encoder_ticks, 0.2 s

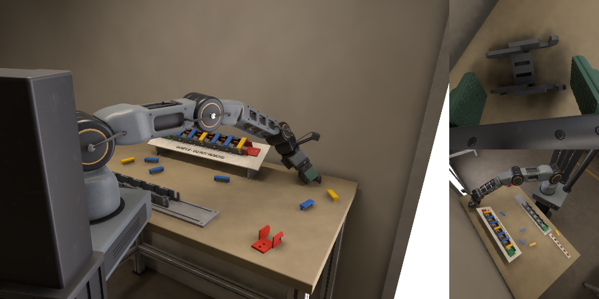R joints 43 79 37 -31 31 -134, 570 -543 41, 25 -59 -76, -92 -39 0, 94. Torso joints 566. Base. Camera -558 -397 489, 94 13 -33, 15 -99 3
2537,2941,2469,1692,2397,528,94,566,0,0,2048

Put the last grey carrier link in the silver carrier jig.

2537,2963,2451,1688,2393,533,94,566,0,0,2048
